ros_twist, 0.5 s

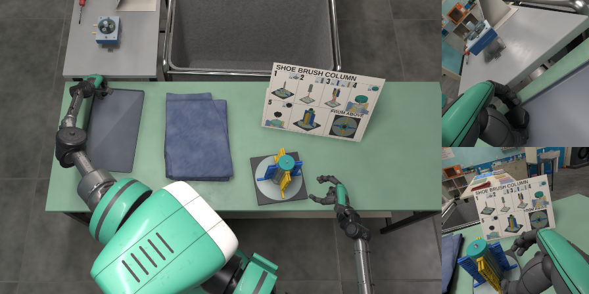R 439 -255 233, 1 74 -67, 100 -1 0, 51, tips 15 14 125, 24 80 125, 6 80 125, -10 40 66, -22 39 60. L 438 717 25, 0 1 -100, -88 -47 -1, 45, tips 15 -19 124, 23 -79 126, 6 -80 125, -10 -40 66, -21 -39 59. Base. Camera -36 -137 1531, 32 17 -93, 50 -86 1

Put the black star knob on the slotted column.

right_twist: {linear: {x: 0.000, y: 0.000, z: 0.000}, angular: {x: 0.00, y: 0.00, z: 0.00}}
right_gripper: {position: 0.051}
right_thumb: {thumb_x: 0.000, thumb_y: 0.000, thumb_z: 0.000}
right_index: {index_x: 0.000, index_y: 0.000, index_z: 0.000}
right_middle: {middle_x: 0.000, middle_y: 0.000, middle_z: 0.000}
right_ring: {ring_x: 0.000, ring_y: 0.000, ring_z: 0.000}
right_little: {little_x: 0.000, little_y: 0.000, little_z: 0.000}
left_twist: {linear: {x: 0.000, y: 0.000, z: 0.000}, angular: {x: 0.00, y: 0.00, z: 0.00}}
left_gripper: {position: 0.019}
left_thumb: {thumb_x: 0.000, thumb_y: -0.003, thumb_z: -0.002}
left_index: {index_x: 0.000, index_y: 0.013, index_z: -0.002}
left_middle: {middle_x: 0.000, middle_y: 0.013, middle_z: -0.002}
left_ring: {ring_x: 0.002, ring_y: 0.000, ring_z: -0.004}
left_little: {little_x: 0.001, little_y: 0.000, little_z: -0.003}
cmd_vel: {linear: {x: 0.000, y: 0.000}, angular: {z: 0.000}}
